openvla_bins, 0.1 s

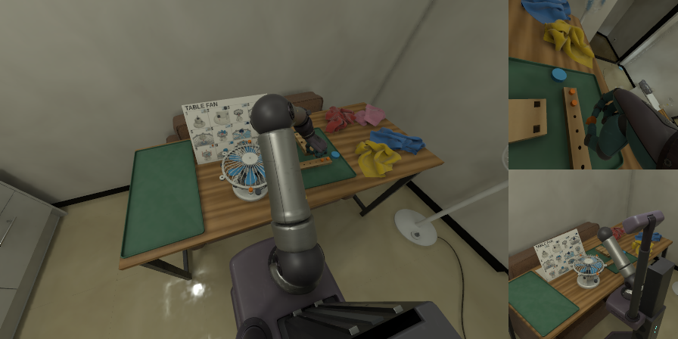R 300 -70 844, 3 62 78, 92 28 -27, 3, tips 18 33 106, 19 59 108, 7 44 65, -9 40 58, -21 41 53. Base. Camera 707, 0 -61 -79

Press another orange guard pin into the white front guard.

113 123 118 128 120 117 0 128 128 128 128 128 128 128 128 128 128 128 128 128 128 128 128 128 128
